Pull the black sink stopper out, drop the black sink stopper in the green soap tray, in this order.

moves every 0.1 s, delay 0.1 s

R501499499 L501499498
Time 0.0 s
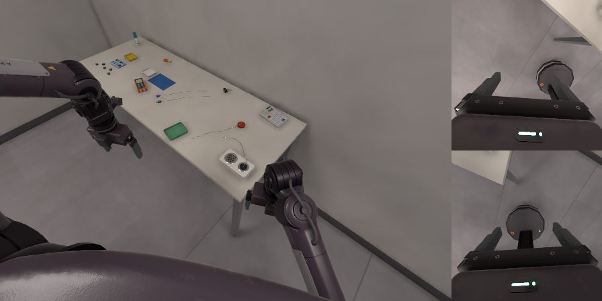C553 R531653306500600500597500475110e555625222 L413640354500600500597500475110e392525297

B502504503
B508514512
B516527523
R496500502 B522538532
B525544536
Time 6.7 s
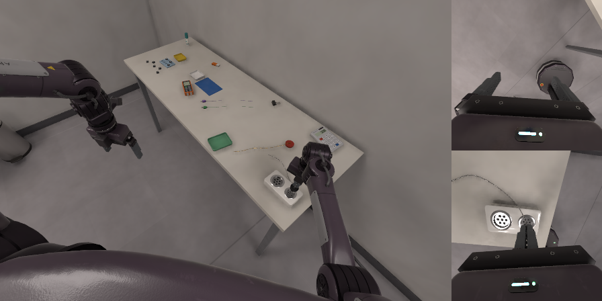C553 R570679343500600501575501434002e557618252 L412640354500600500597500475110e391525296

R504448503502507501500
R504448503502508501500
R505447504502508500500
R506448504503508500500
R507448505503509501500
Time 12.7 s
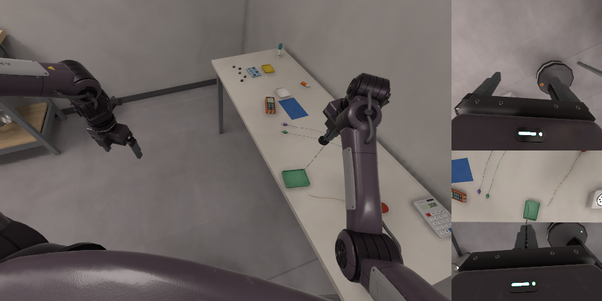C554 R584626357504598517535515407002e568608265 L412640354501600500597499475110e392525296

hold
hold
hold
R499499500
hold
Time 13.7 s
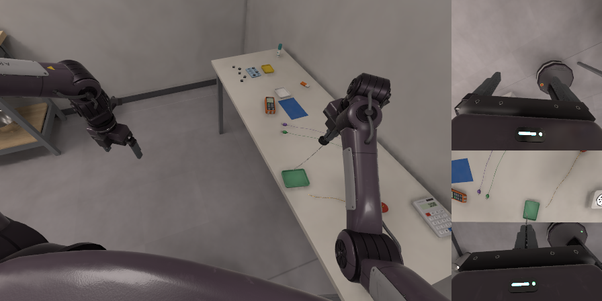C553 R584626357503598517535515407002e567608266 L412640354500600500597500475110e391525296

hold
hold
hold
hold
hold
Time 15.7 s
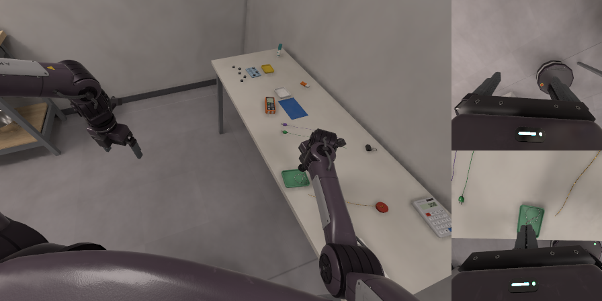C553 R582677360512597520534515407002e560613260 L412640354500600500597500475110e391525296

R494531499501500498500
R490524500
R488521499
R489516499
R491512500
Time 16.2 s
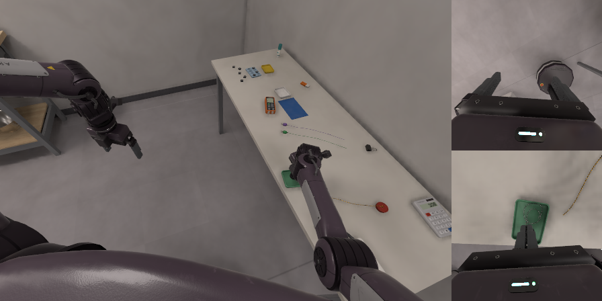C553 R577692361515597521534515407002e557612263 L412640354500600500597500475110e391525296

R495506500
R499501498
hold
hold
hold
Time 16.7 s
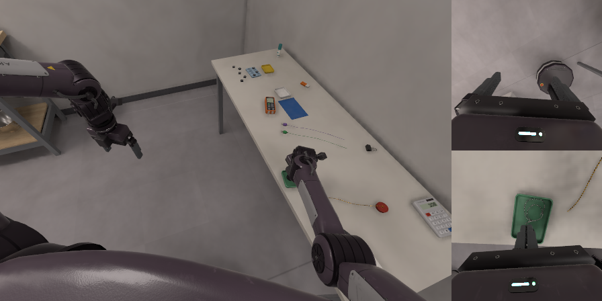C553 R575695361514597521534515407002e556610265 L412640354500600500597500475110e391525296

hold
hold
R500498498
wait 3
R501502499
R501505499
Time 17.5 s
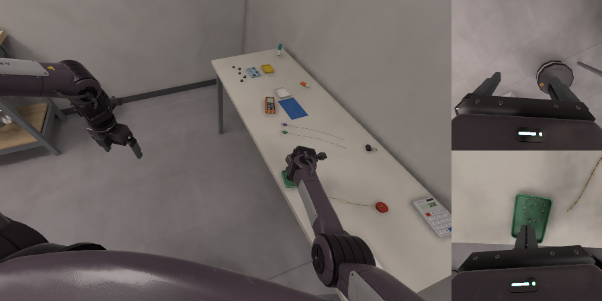C553 R575695361514597521534515407002e556611265 L412640354500600500597500475110e391525296

R501506499
R502506499500500500520
R501503498
hold
hold
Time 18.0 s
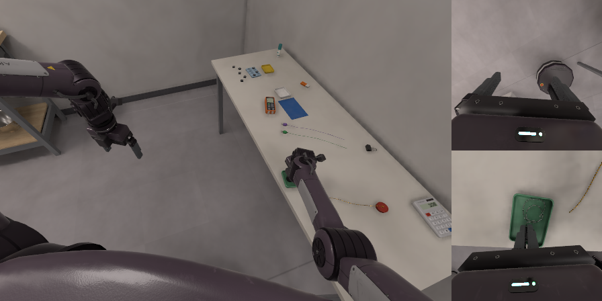C553 R575698361515597521534515407010e556609267 L412640354500600500597500475110e391525296

hold
hold
R501497498
R501486498
R501473497500500500516
R500463492
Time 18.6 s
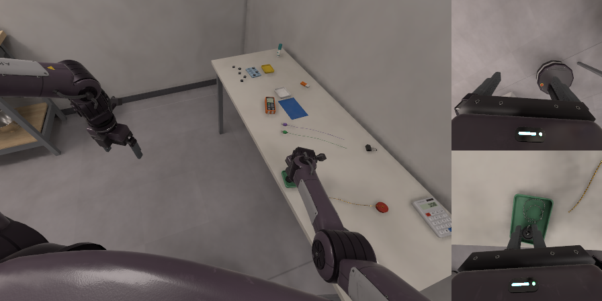C553 R575696361515597521534515407022e556610265 L412640354500600500597500475110e391525296

R500458486500500500538
R499454481
R498454480500501500540
R499462483500500500540
R499474487
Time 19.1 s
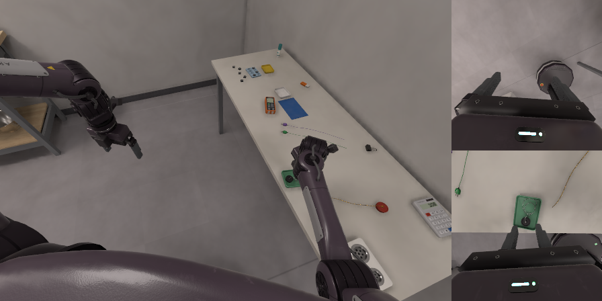C553 R574672354515597521534515407044e558617253 L412640354500600500597500475110e391525296

R500487493
hold
R501499499
hold
hold
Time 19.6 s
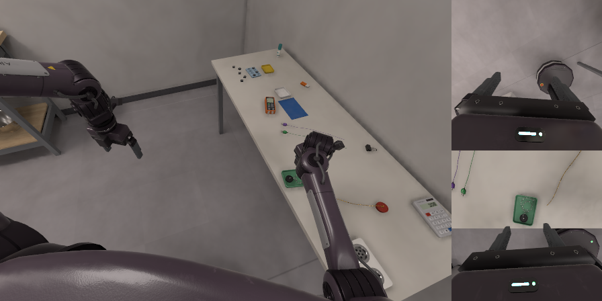C553 R574666351515597521534515407070e560618250 L412640354500600500597500475110e391525296

hold
hold
hold
hold
hold
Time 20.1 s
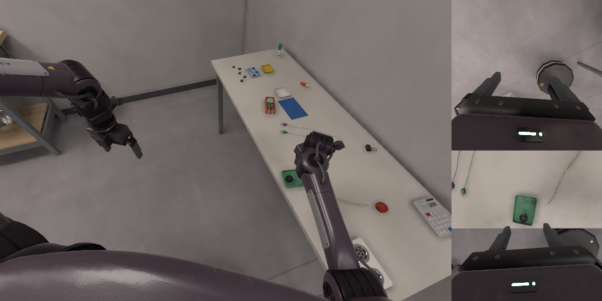C553 R574666351515597521534515407070e561618251 L412640354500600500597500475110e391525296

hold
hold
hold
hold
hold
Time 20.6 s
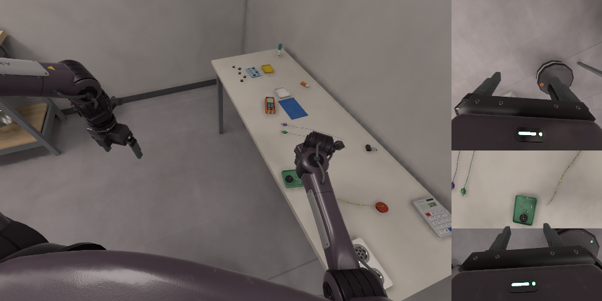C553 R574666351515597521534515407070e561618250 L412640354500600500597500475110e391525296

done
